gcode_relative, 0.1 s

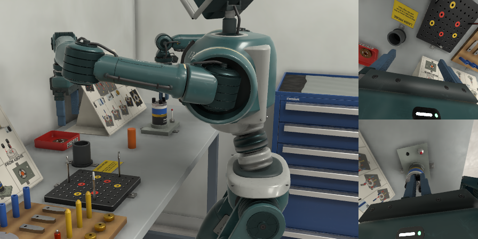R 272 -472 133, 0 0 -100, -99 15 0, 13. L 483 21 188, 0 0 -100, 0 100 0, 110. Base. Camera 28 1324 570, 10 -95 -28, -99 -10 1

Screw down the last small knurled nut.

T1 G91 G1 X0.0 Y0.0 Z0.0 A0.0 B0.0 C-9.5 S0.5
